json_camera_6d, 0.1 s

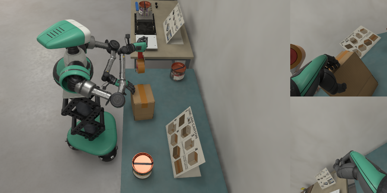R -5 -416 1475, 21 -67 71, 97 25 -5, 0, tips 35 65 102, 21 42 64, 6 41 64, -10 37 60, -22 33 59. L -126 -24 1603, 45 67 59, -86 14 50, 58, tips 15 -11 124, 21 -83 125, 4 -83 126, -12 -84 121, -27 -86 109. Base. Camera 2209, 4 -64 -77
{"right": {"position": [-0.005, -0.416, 1.475], "rotation": [0.147, -0.694, -0.705, 0.967, 0.252, -0.046], "gripper": 0.000, "thumb": [0.035, 0.065, 0.102], "index": [0.021, 0.042, 0.064], "middle": [0.006, 0.041, 0.064], "ring": [-0.010, 0.037, 0.060], "little": [-0.022, 0.033, 0.059]}, "left": {"position": [-0.126, -0.024, 1.603], "rotation": [-0.251, 0.734, -0.631, -0.856, 0.136, 0.499], "gripper": 0.058, "thumb": [0.015, -0.011, 0.124], "index": [0.021, -0.083, 0.125], "middle": [0.004, -0.083, 0.126], "ring": [-0.012, -0.084, 0.121], "little": [-0.027, -0.086, 0.109]}, "base": [0.000, 0.000, 0.000]}

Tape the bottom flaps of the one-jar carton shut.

{"right": {"position": [-0.003, -0.416, 1.476], "rotation": [0.151, -0.700, -0.698, 0.966, 0.254, -0.046], "gripper": 0.000, "thumb": [0.034, 0.066, 0.101], "index": [0.021, 0.042, 0.064], "middle": [0.006, 0.041, 0.064], "ring": [-0.012, 0.044, 0.052], "little": [-0.022, 0.039, 0.047]}, "left": {"position": [-0.126, -0.018, 1.613], "rotation": [-0.249, 0.732, -0.634, -0.875, 0.110, 0.471], "gripper": 0.043, "thumb": [0.015, -0.010, 0.124], "index": [0.021, -0.083, 0.125], "middle": [0.004, -0.068, 0.125], "ring": [-0.012, -0.084, 0.121], "little": [-0.027, -0.086, 0.109]}, "base": [0.000, 0.000, -0.001]}
